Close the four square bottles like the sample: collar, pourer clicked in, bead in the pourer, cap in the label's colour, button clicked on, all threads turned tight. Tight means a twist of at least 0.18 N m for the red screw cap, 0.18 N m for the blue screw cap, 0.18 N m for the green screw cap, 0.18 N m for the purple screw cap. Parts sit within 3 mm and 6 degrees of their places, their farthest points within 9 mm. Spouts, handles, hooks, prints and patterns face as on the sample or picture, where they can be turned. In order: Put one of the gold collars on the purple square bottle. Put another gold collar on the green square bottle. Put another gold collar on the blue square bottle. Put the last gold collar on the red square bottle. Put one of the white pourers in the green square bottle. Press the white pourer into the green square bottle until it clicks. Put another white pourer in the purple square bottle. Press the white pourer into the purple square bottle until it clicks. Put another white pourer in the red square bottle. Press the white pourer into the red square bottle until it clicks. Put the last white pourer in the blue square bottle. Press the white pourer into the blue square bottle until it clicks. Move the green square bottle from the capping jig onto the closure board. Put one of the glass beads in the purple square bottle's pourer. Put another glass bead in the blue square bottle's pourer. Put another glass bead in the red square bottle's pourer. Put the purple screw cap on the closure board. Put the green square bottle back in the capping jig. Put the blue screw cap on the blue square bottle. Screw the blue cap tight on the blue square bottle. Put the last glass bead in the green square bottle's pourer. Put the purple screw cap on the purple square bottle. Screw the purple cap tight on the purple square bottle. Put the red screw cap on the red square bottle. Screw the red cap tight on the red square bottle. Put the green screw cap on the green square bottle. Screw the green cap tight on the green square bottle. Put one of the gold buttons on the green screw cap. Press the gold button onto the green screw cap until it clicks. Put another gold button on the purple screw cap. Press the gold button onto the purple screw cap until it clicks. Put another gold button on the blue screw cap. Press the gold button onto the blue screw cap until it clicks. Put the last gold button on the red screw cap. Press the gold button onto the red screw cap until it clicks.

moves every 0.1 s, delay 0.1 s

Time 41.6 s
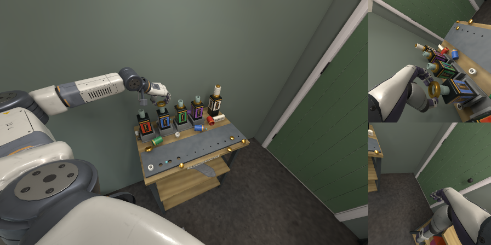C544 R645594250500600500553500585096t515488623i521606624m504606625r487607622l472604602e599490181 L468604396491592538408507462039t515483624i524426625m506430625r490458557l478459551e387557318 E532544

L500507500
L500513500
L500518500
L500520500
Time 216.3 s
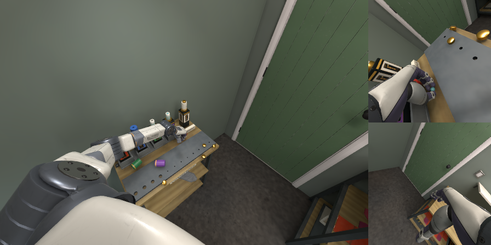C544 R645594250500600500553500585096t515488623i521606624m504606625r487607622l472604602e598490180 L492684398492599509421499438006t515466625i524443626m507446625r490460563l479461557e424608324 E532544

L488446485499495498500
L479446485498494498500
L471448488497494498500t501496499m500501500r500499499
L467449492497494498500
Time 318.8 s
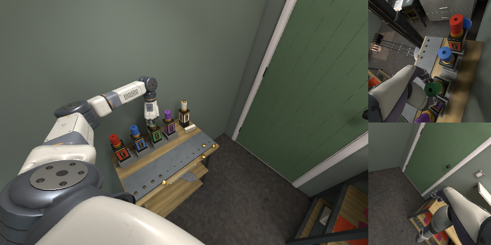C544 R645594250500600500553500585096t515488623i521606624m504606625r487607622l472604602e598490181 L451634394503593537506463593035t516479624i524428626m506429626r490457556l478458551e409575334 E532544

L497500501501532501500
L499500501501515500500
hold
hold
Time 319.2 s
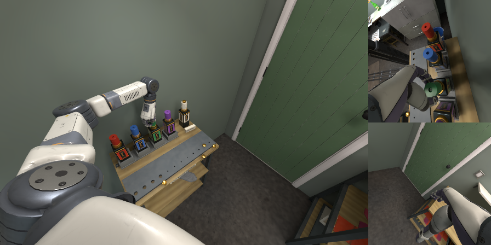C544 R645594250500600500553500585096t515488623i521606624m504606625r487607622l472604602e599490181 L451634394516593533540463584035t516479624i524428626m506429626r490457556l478458551e409575334 E532544

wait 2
L500500500501499500500t501478494i498513497m500511496e499495501
L500500500501497500500t500492499i499504499m500504499e499495501
L500500500501494500500t500501500i500499500m500499500e499498500
L500500500501489500500t500503500i500497500m500497500
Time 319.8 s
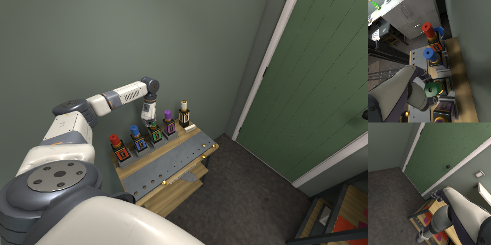C544 R645594250500600500553500585096t515488623i521606624m504606625r487607622l472604602e599490181 L451634394515593534539463584036t516479624i524428626m506429626r490457556l478458551e409574334 E532544

L502501500501478500500t501504500i500495500m500495500
L503501500500466500500t501505500i500494500m500493500r500502504l500502504
L504500500500454499500t500503500i500497500m500496500r500501503l500501503
L503500502500445499500r500502506l501502506
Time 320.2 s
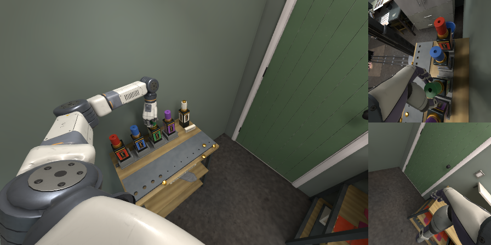C544 R645594250500600500553500585096t515488623i521606624m504606625r487607622l472604602e599490181 L451634394504593537512462592046t516484624i524422626m506423626r490457557l478459552e409575334 E532544

L503500502500442500500t499500500
L502500502500441500500r499500504l500500503
L502499503500441500500r500500502l500500502
L501500504500440500500t500499500r500500502l500500502e490497494
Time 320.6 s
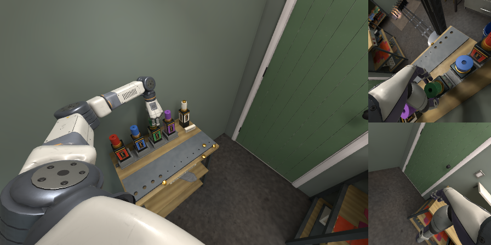C544 R645594250500600500553500585096t515488623i521606624m504606625r487607622l472604602e599490181 L451634395476593529442462573049t515485624i524421626m506422626r490459563l479461557e409576333 E532544

L501500504500441500500e488494493
L500500504500441500500i500501500r500500502
L499500504500440500500r500501501
L498500504501440500500r500501501
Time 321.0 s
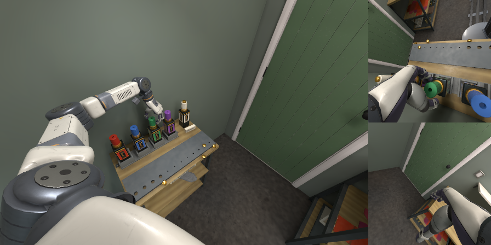C544 R645594250500600500553500585096t515488623i521606624m504606625r487607622l472604602e599490181 L451634395462593501408462505048t515485624i524422626m506422626r490459565l478461559e404575331 E532544

L497500503501441500500
L497500502500441500500
L497500501500440500500
L496500501500440500500
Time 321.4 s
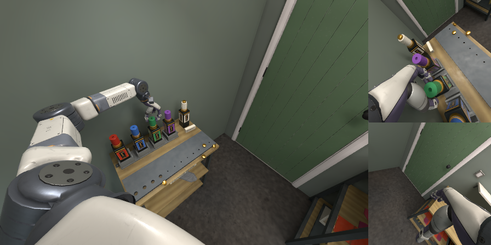C544 R645594250500600500553500585096t515488623i521606624m504606625r487607622l472604602e599490181 L450634396473592473436462434047t515484624i524422626m506422626r490460566l478461559e400573328 E532544

L496500500500441500500
L496500500500441500500
L496500499500440500500e501499501
L497500498500440500500e503501502
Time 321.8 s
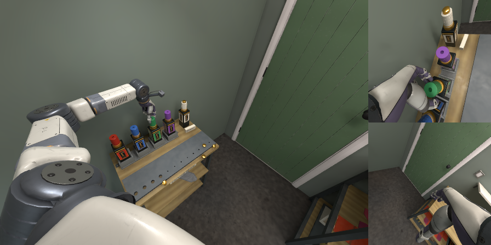C544 R645594250500600500553500585096t515488623i521606624m504606625r487607622l472604602e599490181 L450634395503593462508462408047t515484624i524422626m506422626r490460566l478461559e398572326 E532544

L498500497500440500500
L499500496500440500500
L499500496500440500500
L499500497500441500500
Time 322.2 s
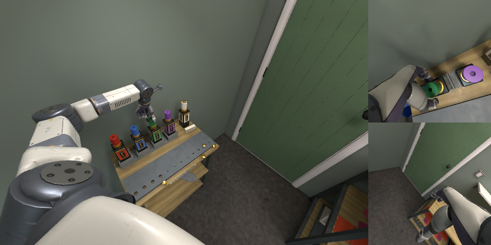C544 R645594250500600500553500585096t515488623i521606624m504606625r487607622l472604602e599490181 L450634395531593478575462445047t515484624i524422626m506422626r490460566l478461559e400574328 E532544

L501500497500441500500e514508509
L502501496499442500500
L502500497500449500500
L501500497500458500500
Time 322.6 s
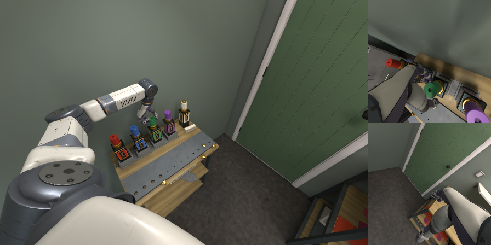C544 R645594250500600500553500585096t515488623i521606624m504606625r487607622l472604602e599490181 L450634394537593508591462519047t515484624i524422626m506422626r490460566l478461559e405577330 E532544

L500500498500476500500
L500501499499491500500
L500500500
hold
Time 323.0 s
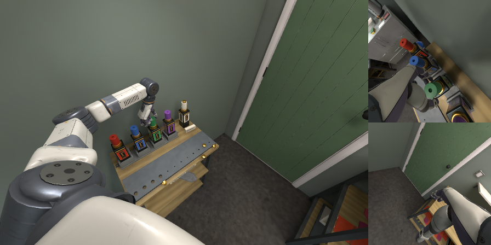C544 R645594250500600500553500585096t515488623i521606624m504606625r487607622l472604602e599490181 L450634394531593521576462552047t515484624i524422626m506422626r490460566l478461559e407580331 E532544

hold
L500500501500501500500t500495500i500506500m500506500
L500500501501502500500
L500500500t500495500i500506500m500506500
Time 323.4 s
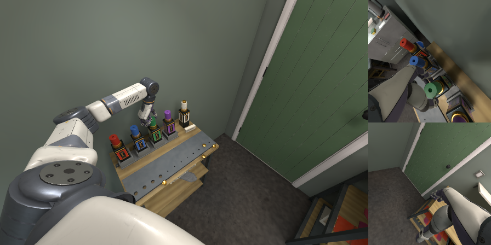C544 R645594250500600500553500585096t515488623i521606624m504606625r487607622l472604602e599490181 L450634394531593521577462552042t515482624i524425626m506425626r490460566l478461559e407580332 E532544

L500500500500502500500t500499500i500502500m500506500
L500500500t500501500m500506500
L500500500500502500500t500494499i499506499m500503499
L500500500500502500500t501483497i499510498m500506497r500500497l500500498
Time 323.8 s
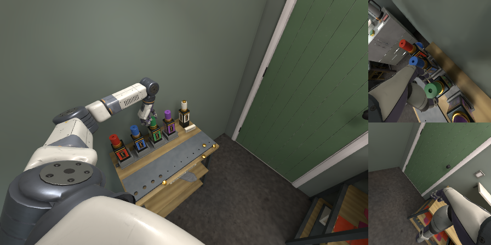C544 R645594250500600500553500585096t515488623i521606624m504606625r487607622l472604602e599490181 L450634394532593520578462550039t515482625i524427626m506429626r490460566l478461559e407580331 E532544

L500500501500504500500t501479495i499511497m500508496l501500497
L500500502500516500500t501477495i499512497m499510496r500500497
L499500502500532500500t502477494i498512497m499511496r500500497l501499498
L499500503500546500500t502474493i498514496m500513495r500500497l501499498
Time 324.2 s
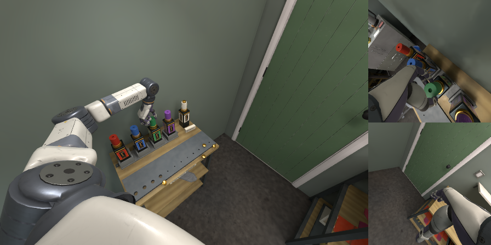C544 R645594250500600500553500585096t515488623i521606624m504606625r487607622l472604602e599490181 L450634394534593515585463537035t515479624i524429625m506429625r490460563l479461556e407579331 E532544

L499500504501555500500r500500497l500500498
L500500505501559499500i498515496r500500497l500500498
L501500504500560499500t502473492m500513495l500500498e486486493
L502500504500560500500
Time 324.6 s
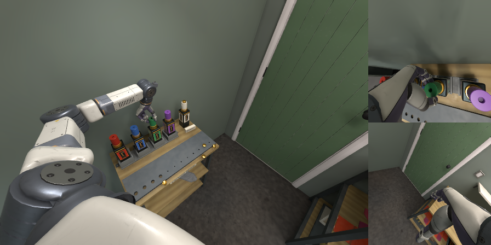C544 R645594250500600500553500585096t515488623i521606624m504606625r487607622l472604602e599490181 L450634395535593487586462467035t515479624i524429625m506429625r490460559l479460554e402576329 E532544

L502500504500561500500t502472491i498515496m500514495r500499498l500499498
L503500503500560500500
L504500502500560499500
L504500501500560499500r499499499l500499499
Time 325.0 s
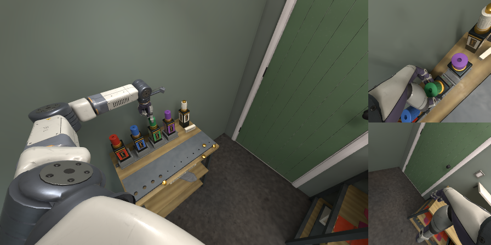C544 R645594250500600500553500585096t515488623i521606624m504606625r487607622l472604602e599490181 L450634395512593465531463413035t515479624i525429625m506429625r491459557l478459552e398572327 E532544

L504500500500560500500
L504500500500560500500
L504500499499560500500t503472492r500498499
L504500498499561500500
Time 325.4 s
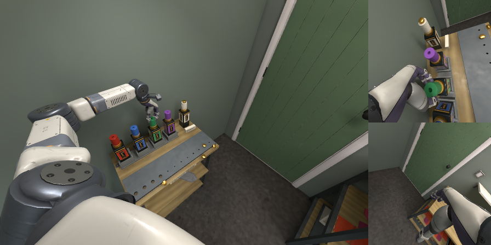C544 R645594250500600500553500585096t515488623i521606624m504606625r487607622l472604602e599490181 L450634396482593468454463419035t515479624i525429625m506429625r490458556l478458551e398572326 E532544

L503500497499560500500
L502500496500560500500e512502510
L502500496500560500500t503471491i497516496
L501500495500561501500
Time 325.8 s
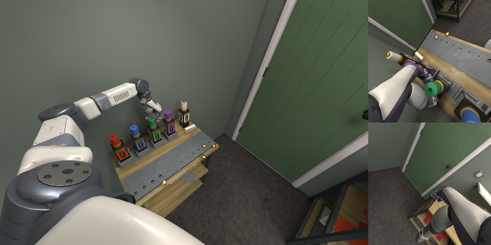C544 R645594250500600500553500585096t515488623i521606624m504606625r487607622l472604602e599490181 L451634395464593493409463482035t515479624i525429625m506429625r490457555l478458551e402574329 E532544

L500500495500561501500
L499500496500560501500
L498500497500559501500
L497500497500560501500
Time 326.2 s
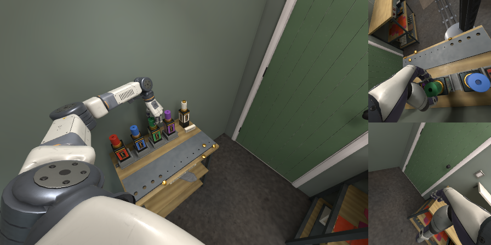C544 R645594250500600500553500585096t515488623i521606624m504606625r487607622l472604602e599490181 L451635395471593523427463557035t515479624i524428625m506429625r490457555l478458551e407576332 E532544

L496500497500560501500
L495500498501560501500e502495503
L495500499501559501500e500495502
L496500500500552500500e498495500
